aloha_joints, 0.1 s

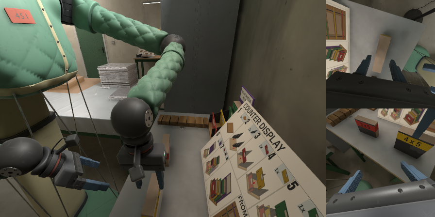R joints -33 26 -5 139 -147 57 -29, 415 -207 107, 54 45 -71, 72 -68 12, 110. L joints 71 6 -101 99 -118 81 11, 591 -228 134, 11 1 -99, -99 -6 -11, 52. Torso joints 928. Base. Camera 696 -494 500, -20 88 -44, 98 20 -4
[1.236, 0.106, -1.771, 1.719, -2.060, 1.421, 0.184, 0.48, -0.583, 0.459, -0.083, 2.421, -2.564, 0.999, -0.514, 1.00, 0.928, 0.000, 0.000, 0.000]

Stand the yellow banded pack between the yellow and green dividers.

[1.230, 0.105, -1.775, 1.710, -2.066, 1.414, 0.181, 0.48, -0.583, 0.459, -0.083, 2.421, -2.564, 1.000, -0.514, 1.00, 0.928, 0.000, 0.000, 0.000]
